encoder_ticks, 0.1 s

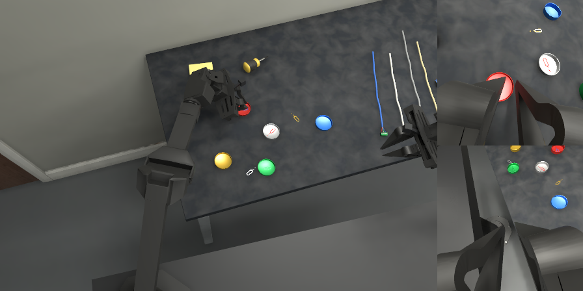R joints 38 -6 124 38 43 108, 304 -173 959, 5 57 -82, 100 -8 1, 16. L joints 24 54 50 36 68 101, 566 120 847, -6 -57 -82, -100 5 4, 15. Camera 56 298 1804, 38 -8 -92, -22 -98 -1
2478,1980,3453,2478,2541,3278,16,2326,2662,2619,2454,2821,3193,15

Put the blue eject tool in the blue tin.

2478,1980,3453,2478,2541,3278,16,2326,2670,2610,2454,2822,3193,15
